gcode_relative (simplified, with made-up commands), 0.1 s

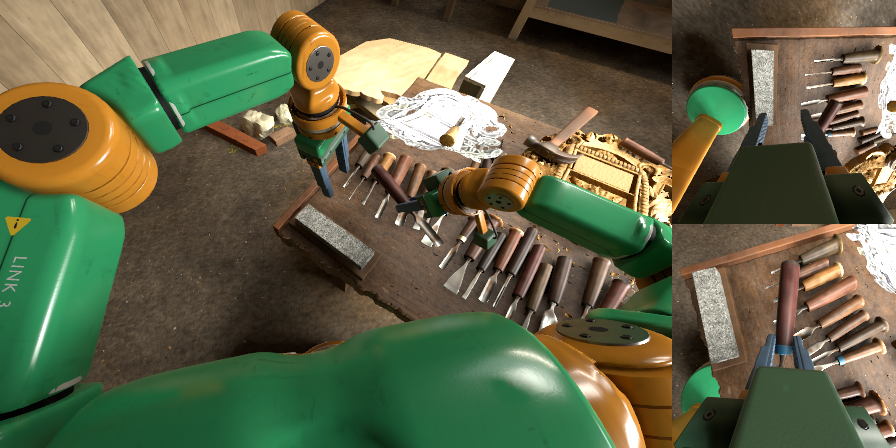R 382 -214 722, 48 18 -86, 34 -94 -1, 23. L 408 -67 807, 9 -15 -98, 73 -66 17, 46. Camera 118 -14 1167, 48 -9 -87, -18 -98 0

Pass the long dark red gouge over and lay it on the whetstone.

T1 G91 G1 X0.4 Y9.3 Z1.8 A0.0 B0.1 C3.8 S0.0
T2 G91 G1 X2.2 Y-1.3 Z-4.3 A-0.5 B-0.3 C2.0 S46.0
